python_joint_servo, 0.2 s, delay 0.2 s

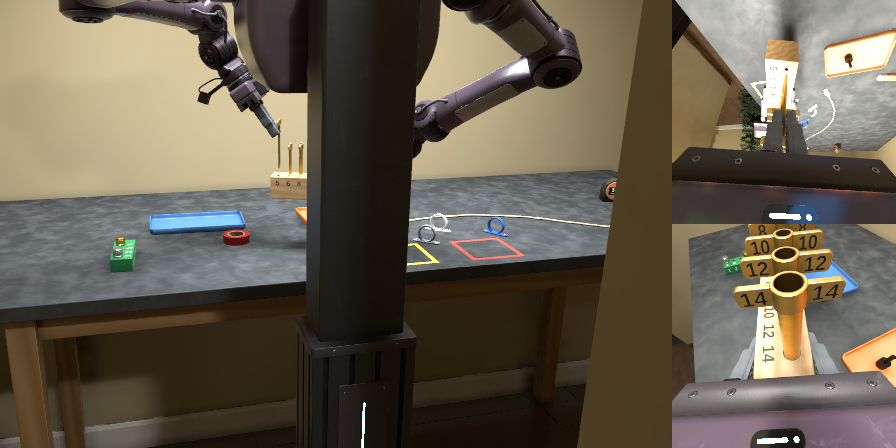R joints 29 59 -72 100 -18 12 -142, 434 -94 141, 29 80 -53, 94 -34 -1, 50. L joints 80 33 -92 88 -61 21 37, 479 8 267, -19 -54 -82, 94 -33 0, 4. Torso joints 944. Base. Camera -1028 300 543, 91 -27 -31, -27 -96 2
right.servo_j([0.510, 1.031, -1.254, 1.750, -0.308, 0.210, -2.477])
right.gripper.move(0.050)
left.servo_j([1.404, 0.573, -1.608, 1.532, -1.072, 0.359, 0.652])
left.gripper.move(0.004)
torso.move(0.944)
base.move(0.000, 0.000, 0.000)

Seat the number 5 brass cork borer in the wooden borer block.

right.servo_j([0.509, 1.032, -1.253, 1.750, -0.305, 0.216, -2.477])
right.gripper.move(0.040)
left.servo_j([1.399, 0.571, -1.610, 1.529, -1.066, 0.354, 0.648])
left.gripper.move(0.000)
